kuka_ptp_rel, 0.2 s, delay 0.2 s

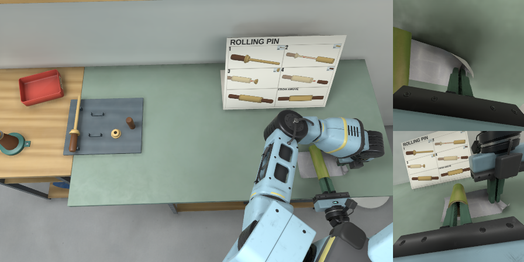R joints 59 10 -101 96 -42 -51 -86, 399 160 57, 71 68 -19, 69 -72 1, 8. L joints 86 24 -96 79 76 -73 -78, 507 124 13, 0 -1 -100, 69 -73 1, 4. Torso joints 490. Base. Camera -76 362 1097, 29 23 -93, 63 -78 0

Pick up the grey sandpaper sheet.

R: GRIP(22.0)
L: GRIP(0.7)
